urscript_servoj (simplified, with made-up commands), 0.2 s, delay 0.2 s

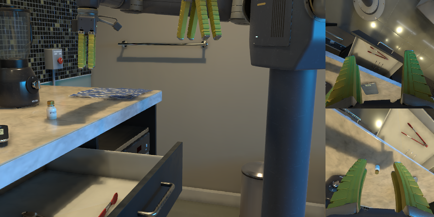R joints 96 35 -94 92 -122 106 -144, 648 -202 389, 6 -1 -100, 23 97 0, 68. L joints 96 36 -76 128 -120 126 -131, 425 137 473, 0 0 -100, 0 100 0, 110. Camera 821 929 474, -35 -92 -19, -93 36 0
right: servoj([1.6723, 0.6185, -1.6421, 1.6084, -2.1325, 1.8588, -2.5112])
right: rq_move(99)
left: servoj([1.6677, 0.6314, -1.3216, 2.2295, -2.0946, 2.1992, -2.2854])
left: rq_move(0)

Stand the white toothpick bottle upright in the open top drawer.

right: servoj([1.5977, 0.5357, -1.6705, 1.3180, -2.1546, 1.7489, -2.5780])
right: rq_move(101)
